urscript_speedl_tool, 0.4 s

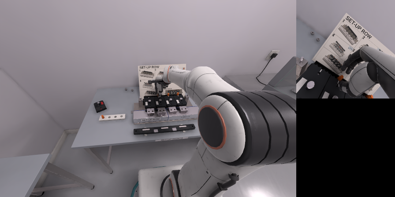R 86 506 632, 0 100 9, -11 -9 99, 35, tips 21 39 176, 34 95 178, 9 95 178, -14 57 85, -31 57 77. Base. Head -6 42. Camera 1457, 0 67 74, 100 0 0

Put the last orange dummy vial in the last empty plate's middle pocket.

speedl(in_tool([0.030, -0.001, -0.064, -0.19, 0.01, 0.00]), a=5)
rq_move(175)
set_thumb([0.000, 0.000, 0.000])
set_index([0.000, 0.000, 0.000])
set_middle([0.000, 0.000, 0.000])
set_ring([0.000, 0.000, 0.004])
set_little([0.001, 0.001, 0.002])
set_base([0.000, 0.000, 0.000])
set_head([0.00, 0.00])
